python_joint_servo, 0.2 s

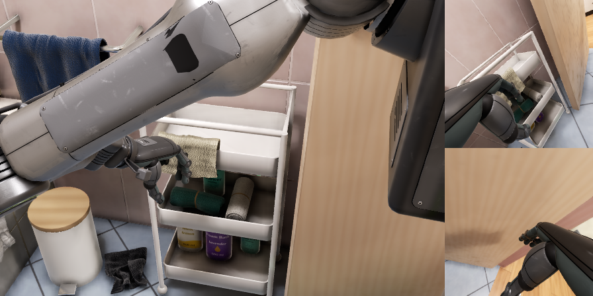R joints -7 41 133 30 -83 25, 447 -407 678, 0 0 -100, 100 0 0, 114, tips 18 -13 147, 25 124 148, 5 125 149, -15 125 145, -33 123 122. L joints -34 57 98 105 -27 -62, 307 573 539, 15 -11 -98, -92 36 -17, 53, tips 18 -20 148, 28 -91 150, 8 -91 149, -12 -48 79, -26 -46 71. Torso joints 578. Camera -431 242 1254, 76 22 -61, 28 -96 0
right.servo_j([-0.114, 0.718, 2.329, 0.523, -1.442, 0.444])
right.gripper.move(0.114)
right.move_thumb(0.018, -0.013, 0.147)
right.move_index(0.025, 0.124, 0.148)
right.move_middle(0.005, 0.125, 0.149)
right.move_ring(-0.015, 0.125, 0.145)
right.move_little(-0.033, 0.123, 0.122)
left.servo_j([-0.593, 0.987, 1.713, 1.829, -0.468, -1.077])
left.gripper.move(0.053)
left.move_thumb(0.018, -0.020, 0.148)
left.move_index(0.028, -0.091, 0.150)
left.move_middle(0.008, -0.091, 0.149)
left.move_ring(-0.012, -0.048, 0.079)
left.move_little(-0.026, -0.046, 0.071)
torso.move(0.578)

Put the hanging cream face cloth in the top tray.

left.servo_j([-0.654, 1.199, 1.885, 1.630, -0.426, -0.633])
left.move_little(-0.025, -0.046, 0.070)
